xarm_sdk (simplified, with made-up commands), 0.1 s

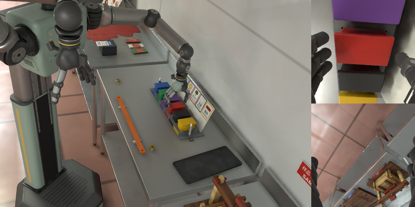R 455 -309 549, 0 0 -100, 0 100 0, 126, tips 0 -75 145, 23 74 147, 0 74 147, -23 74 147. L 517 454 95, 0 0 -100, 64 77 0, 90, tips 0 55 145, 23 -53 147, 0 -52 146, -23 -53 146. Base. Camera 1033 -917 1101, -35 74 -58, 86 49 11
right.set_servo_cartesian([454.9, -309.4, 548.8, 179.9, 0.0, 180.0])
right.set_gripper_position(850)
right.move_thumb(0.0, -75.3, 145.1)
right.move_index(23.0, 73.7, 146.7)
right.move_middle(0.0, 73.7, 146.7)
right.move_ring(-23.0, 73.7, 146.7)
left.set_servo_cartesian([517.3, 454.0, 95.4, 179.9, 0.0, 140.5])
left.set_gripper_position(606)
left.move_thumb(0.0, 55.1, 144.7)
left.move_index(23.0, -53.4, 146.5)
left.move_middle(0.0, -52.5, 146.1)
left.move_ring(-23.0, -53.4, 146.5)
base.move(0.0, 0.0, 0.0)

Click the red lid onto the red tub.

right.set_servo_cartesian([454.8, -309.4, 548.8, 179.9, 0.0, 180.0])
right.move_index(23.0, 73.6, 146.8)
right.move_middle(0.0, 73.6, 146.8)
right.move_ring(-23.0, 73.6, 146.8)
left.set_servo_cartesian([517.4, 454.0, 95.4, 179.9, 0.0, 140.5])
left.set_gripper_position(493)
left.move_thumb(0.0, 48.3, 144.7)
left.move_index(23.0, -41.9, 146.5)
left.move_middle(0.0, -41.0, 146.1)
left.move_ring(-23.0, -41.9, 146.5)
